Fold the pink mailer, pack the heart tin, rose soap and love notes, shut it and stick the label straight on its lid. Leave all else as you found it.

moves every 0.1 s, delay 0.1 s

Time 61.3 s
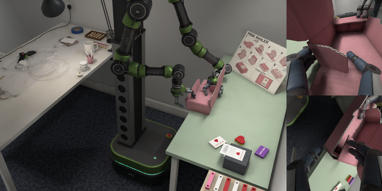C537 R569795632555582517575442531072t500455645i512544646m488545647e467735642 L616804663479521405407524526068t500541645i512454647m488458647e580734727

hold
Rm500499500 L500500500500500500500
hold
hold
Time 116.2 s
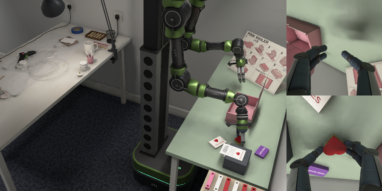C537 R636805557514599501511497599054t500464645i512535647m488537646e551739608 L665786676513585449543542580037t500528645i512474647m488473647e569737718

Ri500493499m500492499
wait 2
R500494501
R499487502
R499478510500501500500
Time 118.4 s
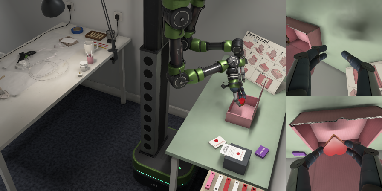C537 R646782615544587479547498588053t500465645i512535647m488537646e548740615 L665786676513585449543542580037t500528645i512474647m488473647e569737718

hold
hold
hold
R499510499503499505500
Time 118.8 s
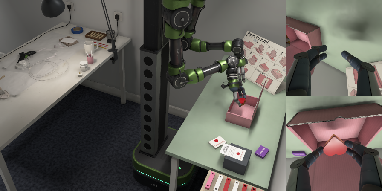C537 R646782615545587479547497588053t500465645i512535647m488537646e548740615 L666786676513585449543542580037t500528645i512474647m488473647e569737718

R500520498506499511500
R501529497508499515500
R501532498509500517500
R500533498509500517500
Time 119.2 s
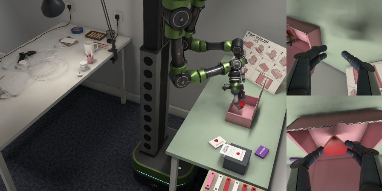C537 R646789615535593485547497588053t500465645i512535647m488537646e551739616 L665786676513585449543542580037t500528645i512474647m488473647e569737718

R500532499509500517500
R500530499508500514500
R500526500506500510500
R499518500
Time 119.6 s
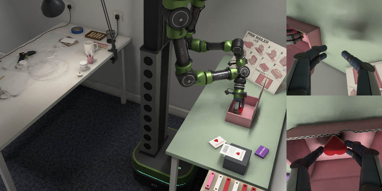C537 R646800614517598495548497588053t500465645i512535647m488537646e560738616 L666786676513585449543542580037t500528645i512474647m488473647e569737718

hold
hold
hold
Rt500506499i500495499m500494499
R500498500t500502500i500498500m500498500
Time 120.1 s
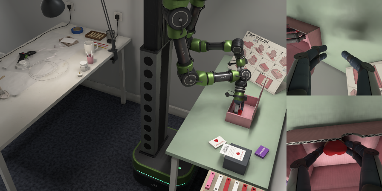C537 R646804614514599497548496588053t500465645i512535647m488537646e562737617 L665786676513585449543542580037t500528645i512474647m488473647e569737718

Rt500499500i500501500m500501500
Rt500498500i500502500m500502500
Rt500497500i500504500m500503500
R499497501t500496500i500504500m500504500
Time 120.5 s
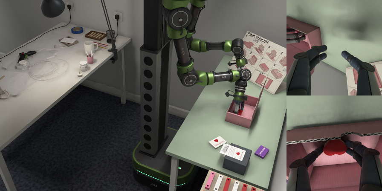C537 R646804614514599497548496588057t500463645i512536647m488538646e563737617 L666786676513585449543542580037t500528645i512474647m488473647e569737718

R499488502498500497500t500488500i500512500m500512500
R499478503496500493500t500481500i500519500m500519500
R499467503493500487500t500480500i500519500m500518500
R498460504490500481500t500487500m500511500
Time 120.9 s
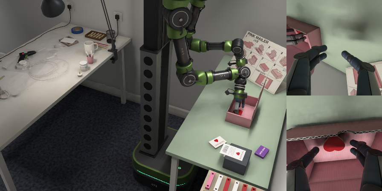C537 R646800615517598495548497588080t500452645i512548647m488550647e561738617 L666786676513585449543542580037t500528645i512474647m488473647e569737718

R498455503488500478500
R497453501488501477500m500501500
R497449490494502480500
R497445477501504483500
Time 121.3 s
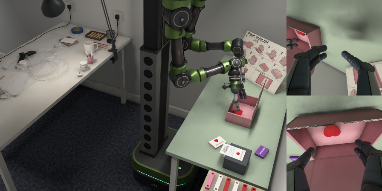C537 R647784616541589481547497588104t500439646i512560647m488560647e551739616 L665786676513585449543542580037t500528645i512474647m488473647e569737718

R497439465508505485500
R498435460512506486500
R500434457515506485500
R503435457516506485500
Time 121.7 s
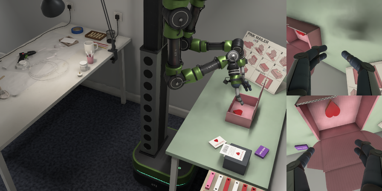C537 R646766606554583485550483585104t500439646i512560647m488560647e543740613 L665786676513585449543542580037t500528645i512474647m488473647e569737718

R507442457516505486500
R510449457514505487500
R514462452512506490500
R518475446510508493500
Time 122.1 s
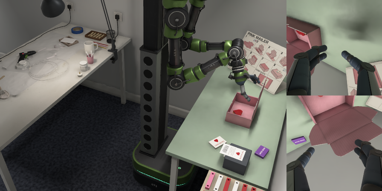C537 R649744590568573497550457575104t500439646i512560647m488560647e546740612 L665786676513585449543542580037t500528645i512474647m488473647e569737718

R521496443508509499500
R522515443505509506500
R520536446502506514500
R516549450500503521500
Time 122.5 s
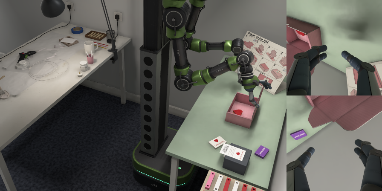C537 R657743571567574497557451566104t500439646i512560647m488560647e557738608 L665786676513585449543542580037t500528645i512474647m488473647e569737718

R511559455499500527500
R506564458498497529500
R502566459497495529500
R499566459496494527500
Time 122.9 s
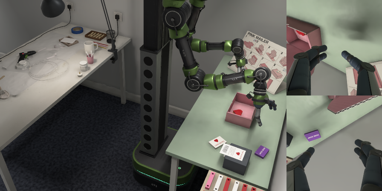C537 R660761557546589497568467566104t500439646i512560647m488560647e571734600 L665786676513585449543542580037t500528645i512474647m488473647e569737718

R497564459495494523500
R496561461495494518500
R496552467495494512500
R496540475496495508500
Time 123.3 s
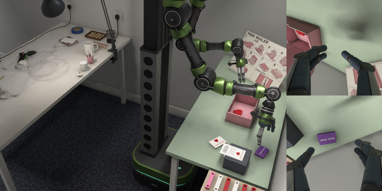C537 R659786541517598495569492572104t500439646i512560647m488560647e582728594 L665786676513585449543542580037t500528645i512474647m488473647e569737718

R497524485
hold
L499500501
hold
